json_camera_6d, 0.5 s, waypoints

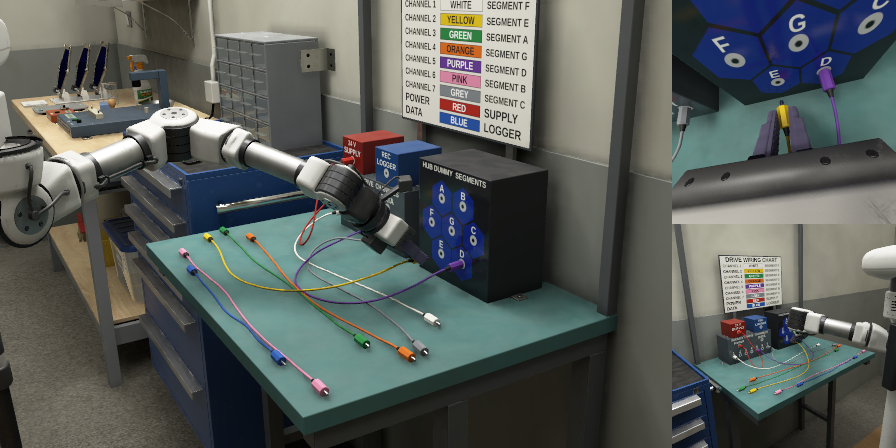R 152 59 1397, 65 54 53, 47 26 -85, 14. Base. Camera 563, -4 -95 -32
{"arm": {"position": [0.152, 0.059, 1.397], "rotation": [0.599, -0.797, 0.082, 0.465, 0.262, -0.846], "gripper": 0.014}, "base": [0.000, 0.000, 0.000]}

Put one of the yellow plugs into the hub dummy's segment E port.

{"arm": {"position": [0.157, 0.059, 1.402], "rotation": [0.589, -0.804, 0.084, 0.475, 0.261, -0.840], "gripper": 0.000}, "base": [0.000, 0.000, 0.000]}
